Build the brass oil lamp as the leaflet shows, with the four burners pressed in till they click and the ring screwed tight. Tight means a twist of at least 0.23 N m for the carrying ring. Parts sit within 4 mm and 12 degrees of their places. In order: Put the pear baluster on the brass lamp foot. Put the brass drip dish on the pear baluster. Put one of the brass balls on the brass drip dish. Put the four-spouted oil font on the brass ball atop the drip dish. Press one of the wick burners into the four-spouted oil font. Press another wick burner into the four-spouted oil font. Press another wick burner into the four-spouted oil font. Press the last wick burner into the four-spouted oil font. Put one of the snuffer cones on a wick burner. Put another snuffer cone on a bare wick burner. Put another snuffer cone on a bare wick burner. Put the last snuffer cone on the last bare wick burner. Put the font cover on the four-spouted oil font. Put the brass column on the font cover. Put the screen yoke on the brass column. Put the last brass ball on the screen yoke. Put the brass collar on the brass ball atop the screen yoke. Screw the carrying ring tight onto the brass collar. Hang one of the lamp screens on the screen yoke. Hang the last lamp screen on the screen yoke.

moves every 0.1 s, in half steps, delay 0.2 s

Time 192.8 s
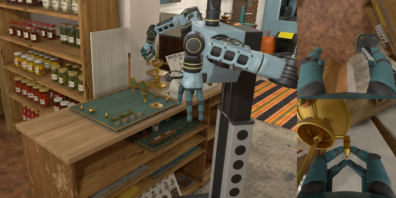C522 R499634790486587547404500471010t519488631i519515631m481507628r481495628e566557725 L532603488500600500485500599112t519566631i519434631m481434631r481566631e605569481

Rt500505498i500491497m500496498r500504498
Rt500500499i500499500m500499500r500499500
R500496498t500498500i500502500m500502500r500498500
Rt500496500i500504500m500504500r500496500
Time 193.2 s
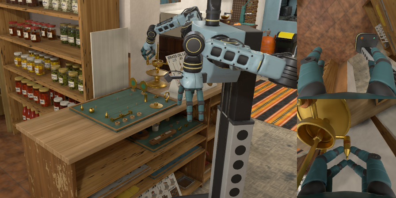C522 R499634790486587547404500471011t519488631i519515631m481508629r481495628e566557725 L532603487500600500485500599112t519566631i519434631m481434631r481566631e605569481

R502496498t500490500i500510500m500512501r500487501
R502492496t500484500i500515500m500518502r500480502
R503474492t500488500i500510500m500516502r500482502
R503456486m500511501r500488501
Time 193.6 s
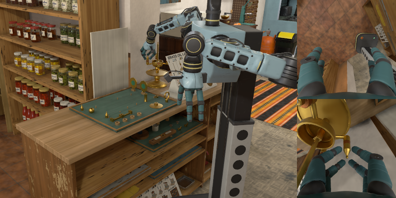C522 R499634790486587547404500471032t519477631i519525631m481518630r481483630e566557725 L532603487500600500485500599112t519566631i519434631m481434631r481566631e605569481

R502442478498496500500
R496440468496492498500m500503500
R474456446494484498500r500498500
R452474423490480497500e502502500
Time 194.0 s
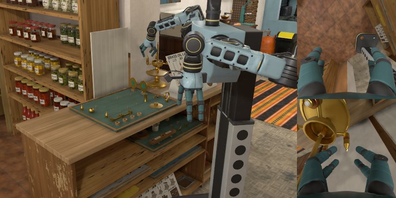C522 R499628788485587547404500470043t519470631i519530631m481528631r481472631e568555725 L532603488500600500485500599112t519566631i519434631m481434631r481566631e605569481

R433496401490476495500
R422512389488474495500
R421524383490472495500
R423530381490470495500
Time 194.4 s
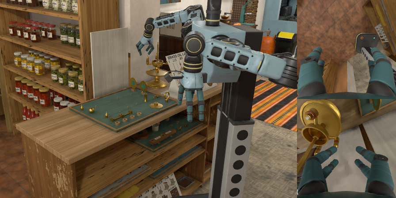C522 R492624775483590541408500460043t519470631i519530631m481529631r481471631e570554724 L532603487500600500485500599112t519566631i519434631m481434631r481566631e605569481

R429534379490468495500
R435538376487468493500
R442540372487466493500
R450542369487464493500
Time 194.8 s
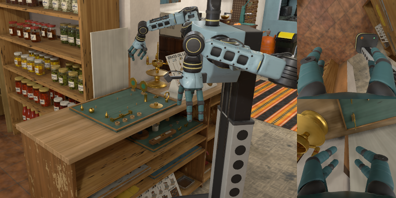C522 R478629754479593532417501444043t519470631i519530631m481529631r481471631e562557726 L532603487500600500485500599112t519566631i519434631m481434631r481566631e605569481

R462542364489462493500
R470540364489460493500
R476538361491462493500
R480538361491466493500
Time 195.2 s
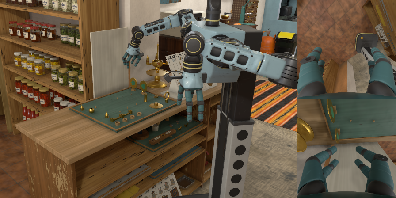C522 R470636732478595522430500428043t519470631i519530631m481529631r481471631e555561727 L532603487500600500485500599112t519566631i519434631m481434631r481566631e605569481

R480538361493468492500
R478538361496472494500
R474536362496474494500
R470536362496478496500
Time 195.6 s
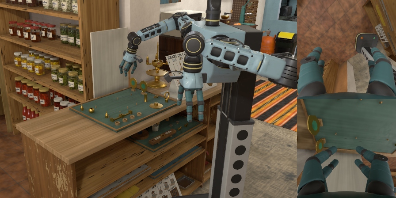C522 R466643710479597515445500417043t519470631i519530631m481529631r481471631e546566727 L532604487500600500485500599112t519566631i519434631m481434631r481566631e605569481

R466538362496480496500
R464540364498482496500
R460540365498484498500e406566455
R458542367498484498500e406562445
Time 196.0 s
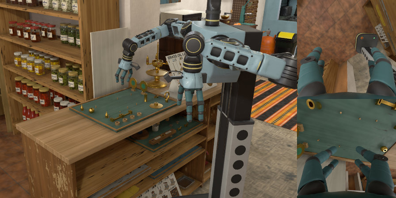C522 R461648691480597511454500411043t519470631i519530631m481529631r481471631e537573725 L532604487500600500485500599112t519566631i519434631m481434631r481566631e605569481

R454542367498486500500e405556435
R450546369498486500500e408558424
R449548373500488500500
R447552378500490502500
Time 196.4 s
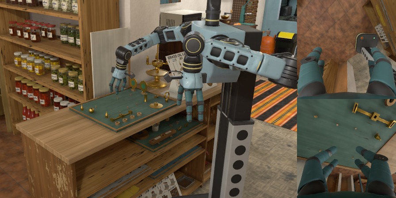C522 R453656666481598508462500407043t519470631i519530631m481529631r481471631e518586714 L532604487500600500485500599112t519566631i519434631m481434631r481566631e605569481

R448556390500492502500
R453556403498492504500
R463550433
R475540458500496504500
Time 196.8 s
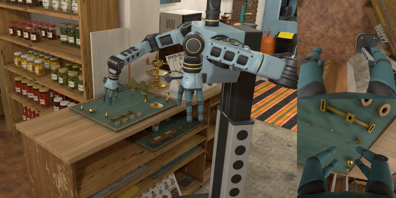C522 R444665648481598507467501406043t519470631i519530631m481529631r481471631e505595699 L532604487500600500485500599112t519566631i519434631m481434631r481566631e605569481

R487526481
hold
hold
hold
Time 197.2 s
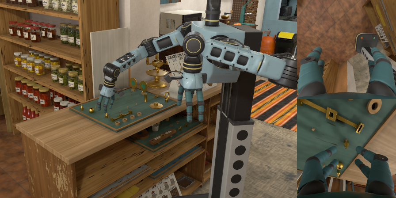C522 R440670642479598507468501405043t519470631i519530631m481529631r481471631e503598693 L532604487500600500485500599112t519566631i519434631m481434631r481566631e605569482

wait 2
R502500502
R502500504
R502500506
hold
R502500504
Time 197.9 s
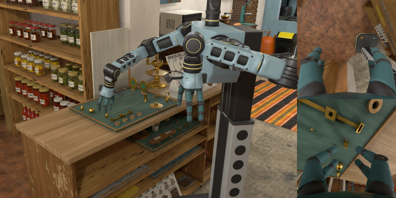C522 R440670642479597507469500405043t519470631i519530631m481529631r481471631e503598693 L532604487500600500485500599112t519566631i519434631m481434631r481566631e605569481

hold
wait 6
R500512500t500504500i500495500m500496500r500504500
R496524500
R494538502t500504500i500495500m500496500r500504500
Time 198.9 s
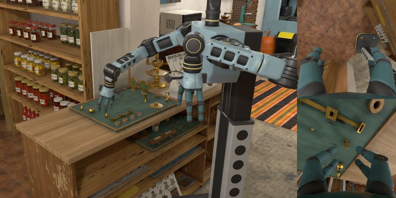C522 R440671643479597507469500405043t519470631i519530631m481529631r481471631e503598693 L532604487500600500485500599112t519566631i519434631m481434631r481566631e605569482

R490544505t500504500i500495500m500496500r500504500
R492538505t499500500i500498500m500499500r500501500
R494530502t500508498i500487496m500488497r500512497
R498516502t500502500i500499500m500498500r500502500
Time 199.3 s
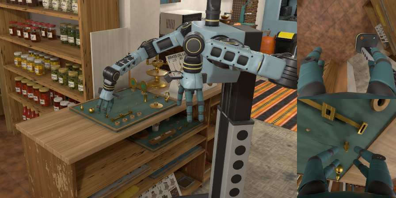C522 R439676643479598507468500405033t519475631i519524631m481525631r481475631e503600691 L532604487500600500485500599112t519566631i519434631m481434631r481566631e605569482

Rt500509498i500486496m500487497r500513497
Rt500498501i500505501m500503501r500497501
hold
Ri500508502r500494502
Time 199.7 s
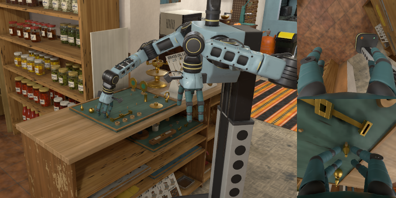C522 R439680643479598507469500405020t519480630i519517630m481518630r481482629e503601689 L532604487500600500485500599112t519566631i519434631m481434631r481566631e605569482

hold
Rt500511501i500490501m500491501r500509501
Rt500502499i500496499m500496499r500504499
Rt500503500i500497500m500497500r500503500
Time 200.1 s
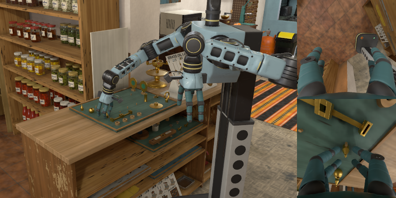C522 R439680643479597507469500405027t519478631i519522631m481521630r481479631e503602689 L532604487500600500485500599112t519566631i519434631m481434631r481566631e605569482

Rt500505500i500495500m500496500r500505500
Rt500504501i500496501m500497501r500504501
Rt500505500i500495500m500496500r500504500
Rt500503499i500496498m500498499r500503499
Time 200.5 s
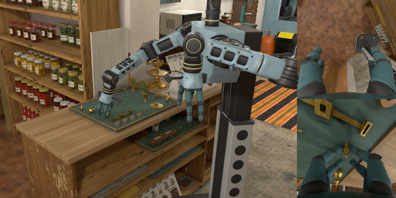C522 R439680643479597507469500405013t519485631i519515631m481515631r481486631e503601689 L532604487500600500485500599112t519566631i519434631m481434631r481566631e605569481

Rt500507497i500490496m500492497r500508497
Rt500510495i500484493m500487494r500513494
Rt500511495i500483492m500488494r500512494
Rt500511496i500482492m500491496r500510495
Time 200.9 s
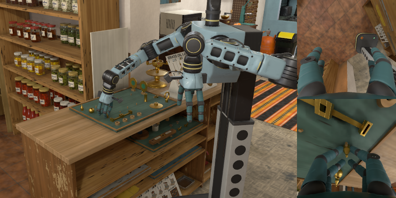C522 R439680643479597507469500405011t519487631i519514631m481507628r481494629e503602689 L532604487500600500485500599112t519566631i519434631m481434631r481566631e605569482

Rr500509496
hold
hold
hold
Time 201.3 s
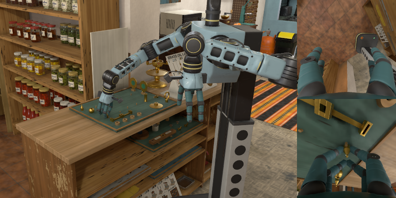C522 R439680643479597507469500405010t519487631i519514631m481506628r481495628e503602689 L532604487500600500485500599112t519566631i519434631m481434631r481566631e605569481

hold
R502498502
R502494502
R502490502
R500482502
R500474502
R500464502
R502458502
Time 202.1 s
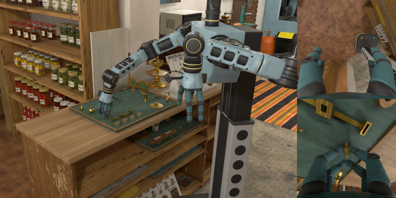C522 R439678643479597507469500405010t519487631i519514631m481506628r481495628e503601690 L532604487500600500485500599112t519566631i519434631m481434631r481566631e605569482

R502456502
R502460502
R502468500
R502478502
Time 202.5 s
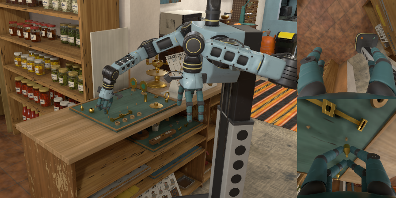C522 R439672643479597507469500405010t519488631i519514631m481506628r481495628e503599692 L532604487500600500485500599112t519566631i519434631m481434631r481566631e605569482

hold
R502494502
hold
hold
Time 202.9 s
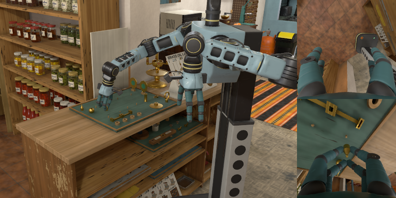C522 R439668643479597507469500405010t519488631i519514631m481506628r481495628e502598693 L532604487500600500485500599112t519566631i519434631m481434631r481566631e605569481

hold
R505480514
R508458529e508474531
R518438561498502500500
R529428590
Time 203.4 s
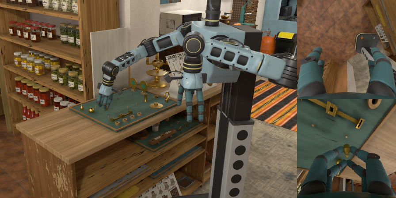C522 R439667644479597507468500405010t519488631i519514631m481506628r481495628e503596695 L532604487500600500485500599112t519566631i519434631m481434631r481566631e605569482

R540428611500504500500
R547432623500504500500
R555440626
R560444628500504498500
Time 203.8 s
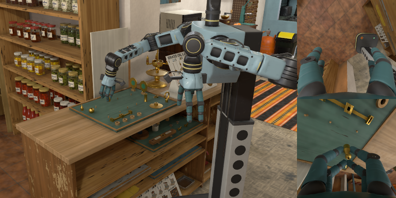C522 R443656657478597507467499405010t519488631i519514631m481506628r481495628e511589708 L532604487500600500485500599112t519566631i519434631m481434631r481566631e605569482

R565450628500504498500
R567452625500506498500
R571456625
R575458625500506498500
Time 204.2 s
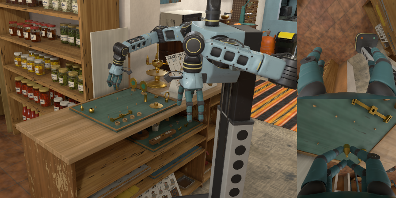C522 R451648675478597507466499406010t519488631i519514631m481506628r481495628e522582718 L532604487500600500485500599112t519566631i519434631m481434631r481566631e605569481

R579460625
R581462622500506498500
R585464620
R587466620500506498500e616436502
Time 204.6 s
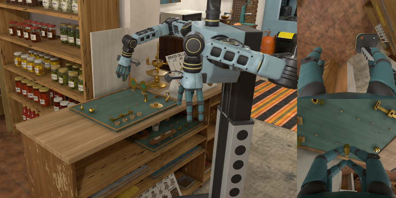C522 R463641694479597507463499407010t519488631i519514631m481506628r481495628e540570726 L532604487500600500485500599112t519566631i519434631m481434631r481566631e605569481

R589468620
R589468618500506500500
R591472616500506500500
R593472614500508500500
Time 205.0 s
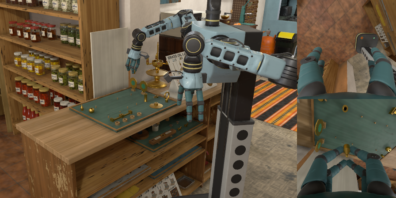C522 R476636714479597508461499408010t519488631i519514631m481506628r481495628e558559727 L532604487500600500485500599112t519566631i519434631m481434631r481566631e605569481

R595474613
R597474613502506498500
R596476611502508498500
R596476611502508498500e562496473
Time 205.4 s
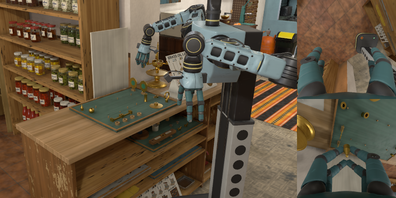C522 R491632732479597508458499409010t519488631i519514631m481506628r481495628e574552723 L532604487500600500485500599112t519566631i519434631m481434631r481566631e605569481

R596480611500508500500
R596480611500508500500
R598482611500508500500
R598482611500510498500
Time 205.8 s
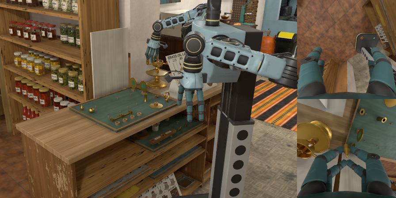C522 R506628750480597509454499411010t519488631i519514631m481506628r481495628e585551718 L532603487500600500485500599112t519566631i519434631m481434631r481566631e605569481

R594482611502510498500
R591484614502512498500
R579488615502514500500
R564494612502516500500
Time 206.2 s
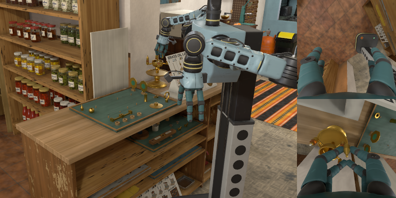C522 R524625770480598510450498414010t519488631i519514631m481506628r481495628e590553716 L532603487500600500485500599112t519566631i519434631m481434631r481566631e605569481

R535508596500518500500
R508522576502516498500
R490532549502514498500
R484536525502510498500
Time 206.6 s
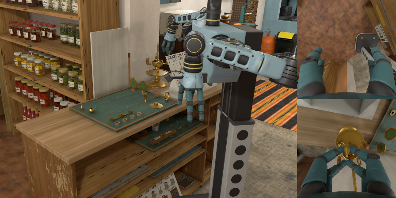C522 R534624787481598511443497418010t519488631i519514631m481506628r481495628e585558720 L532603487500600500485500599112t519566631i519434631m481434631r481566631e605569481

R489526509
R494514500502504500500
hold
hold
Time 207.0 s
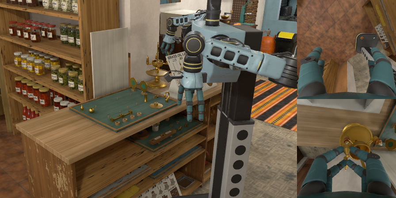C522 R532629792482598512438498421010t519488631i519514631m481506628r481495628e581560722 L532603488500600500485500599112t519566631i519434631m481434631r481566631e605569481

hold
hold
hold
hold
R498498496
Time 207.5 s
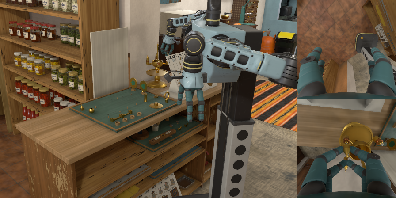C522 R532630792482598513438499422010t519488631i519514631m481506628r481495628e581560722 L532603488500600500485500599112t519566631i519434631m481434631r481566631e605569481

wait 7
Rt500510496i500481492
hold
hold
R502502500
R504504500502500498500
R502508500
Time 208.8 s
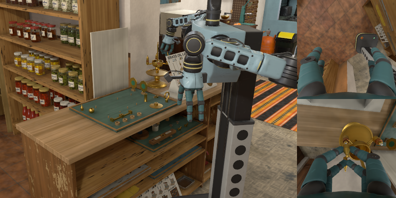C522 R531630792482598513438499422010t519487631i519514631m481506628r481495628e581560722 L532603488500600500485500599112t519566631i519434631m481434631r481566631e605569481

R502510498
R500512498
R500514498
R500518500
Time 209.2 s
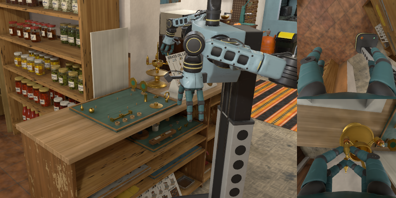C522 R532631792483598513438500422010t519487631i519514631m481506628r481495628e581560722 L532603487500600500485500599112t519566631i519434631m481434631r481566631e605569481

R500518500
R500518498
R500514498
hold
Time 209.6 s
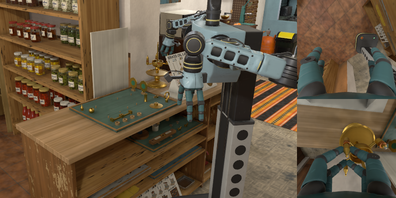C522 R532634792483598513438500422010t519487631i519514631m481506628r481495628e580561722 L532603487500600500485500599112t519566631i519434631m481434631r481566631e605569481

hold
hold
R500498498t500508497i500485494m500493497r500507497
Rt500503499i500494498m500497499r500503499
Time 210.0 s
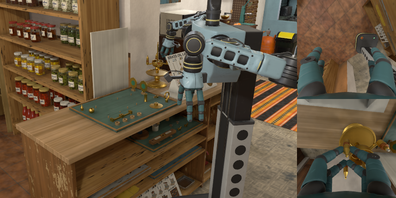C522 R532636792483598513438500422010t519487631i519514631m481507628r481494628e580562722 L532603487500600500485500599112t519566631i519434631m481434631r481566631e605569481

Rt500499500i500501500m500501500r500499500
R502496498t500497500i500503500m500503500r500497500
Rt500496500i500505500m500505500r500495500
R502490498t500485499i500515499m500517501r500482501
R506474496t500486500m500518502r500481502
R509456491i500509500m500515502r500484502
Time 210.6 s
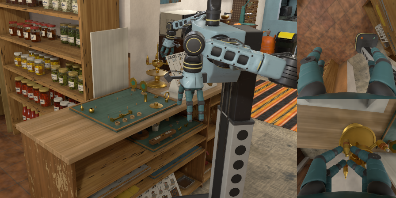C522 R532635792483598513438500422017t519484631i519517631m481509629r481492629e581562722 L532603488500600500485500599112t519566631i519434631m481434631r481566631e605569481

R513436483498498498500t500497500m500509501r500491501
R510430469496496496500
R496438444496492496500
R476458420496488496500
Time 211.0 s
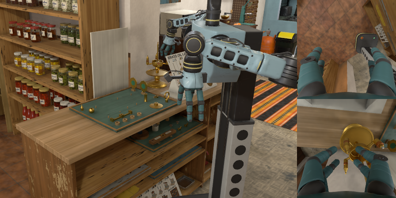C522 R533628790483598513438500422043t519470631i519529631m481528631r481472631e584558720 L532603488500600500485500599112t519566631i519434631m481434631r481566631e605569481

R449484399498486498500r500499500
R428504391500484500500
R410520390500484502500
R402528395500484504500
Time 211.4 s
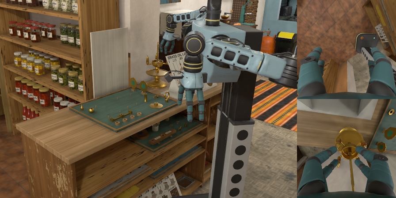C522 R529622778484598511443500418043t519471631i519530631m481529631r481471631e588553717 L532603487500600500485500599112t519566631i519434631m481434631r481566631e605569481

R394532399500486506500
R393534404503488508500
R391536406503488508500
R389536408503488510500
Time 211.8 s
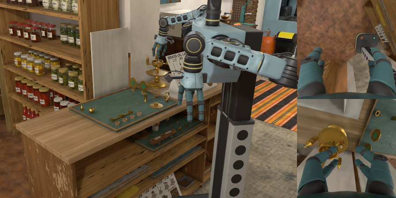C522 R515625764482598511449500414043t519471631i519530631m481529631r481471631e587552717 L532603487500600500485500599112t519566631i519434631m481434631r481566631e605569481

R389536408503488510500
R387536410503490510500
R389536410503490510500
R387534410503490510500
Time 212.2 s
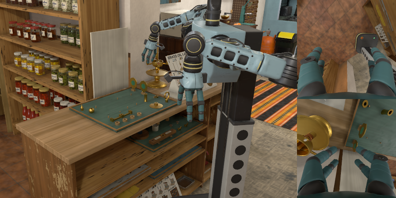C522 R495632747477597512455500411043t519471631i519530631m481529631r481471631e576553722 L532603487500600500485500599112t519566631i519434631m481434631r481566631e605569481

R389534410505490510500
R389532410505492512500
R391532408505492512500
R391532408503492512500
